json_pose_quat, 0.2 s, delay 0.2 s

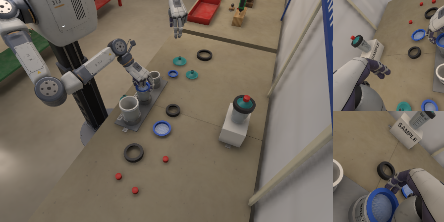R 468 69 1012, 1 -5 -100, 96 29 0, 70, tips 15 2 124, 24 86 125, 6 87 126, -10 41 61, -21 40 55. L 450 330 1191, 0 0 -100, -84 55 0, 88, tips 15 5 124, 24 -98 126, 6 -98 125, -10 -40 66, -22 -39 59. Base. Camera 1038 -412 1731, -41 47 -78, 76 65 -1
{"right": {"position": [0.468, 0.069, 1.012], "rotation": [0.018, 0.594, 0.804, -0.015], "gripper": 0.070, "thumb": [0.015, 0.002, 0.124], "index": [0.024, 0.086, 0.125], "middle": [0.006, 0.087, 0.126], "ring": [-0.010, 0.041, 0.061], "little": [-0.021, 0.040, 0.055]}, "left": {"position": [0.450, 0.330, 1.191], "rotation": [0.000, 0.476, -0.879, 0.002], "gripper": 0.088, "thumb": [0.015, 0.005, 0.124], "index": [0.024, -0.098, 0.126], "middle": [0.006, -0.098, 0.125], "ring": [-0.010, -0.040, 0.066], "little": [-0.022, -0.039, 0.059]}, "base": [0.000, 0.000, 0.000]}

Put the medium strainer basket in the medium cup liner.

{"right": {"position": [0.468, 0.069, 1.008], "gripper": 0.071, "thumb": [0.015, 0.000, 0.124], "index": [0.024, 0.087, 0.126]}, "left": {"gripper": 0.087, "index": [0.024, -0.097, 0.125], "middle": [0.006, -0.099, 0.125], "little": [-0.021, -0.040, 0.059]}}
